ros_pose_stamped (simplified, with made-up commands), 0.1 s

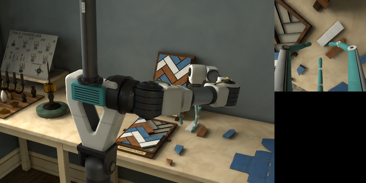R 635 -168 53, -4 4 -100, 20 -98 -5, 73, tips 0 -44 200, 37 21 199, -37 22 199. Base. Camera -945 -665 916, 82 42 -38, 46 -89 0
pose: {position: {x: 0.6353, y: -0.1682, z: 0.0533}, orientation: {x: -0.995, y: -0.100, z: 0.016, w: 0.023}}
gripper: {position: 0.0734}
thumb: {thumb_x: 0.0000, thumb_y: -0.0436, thumb_z: 0.1997}
index: {index_x: 0.0371, index_y: 0.0214, index_z: 0.1993}
middle: {middle_x: -0.0371, middle_y: 0.0215, middle_z: 0.1992}
base: {forward: 0.0000, left: 0.0000, turn_left: 0.000}

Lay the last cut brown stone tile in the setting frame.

pose: {position: {x: 0.6595, y: -0.2273, z: 0.0343}, orientation: {x: -1.000, y: -0.010, z: 0.004, w: 0.003}}
gripper: {position: 0.0733}
thumb: {thumb_x: 0.0000, thumb_y: -0.0440, thumb_z: 0.1991}
index: {index_x: 0.0365, index_y: 0.0215, index_z: 0.1996}
middle: {middle_x: -0.0366, middle_y: 0.0216, middle_z: 0.1993}
base: {forward: -0.0001, left: -0.0001, turn_left: 0.000}
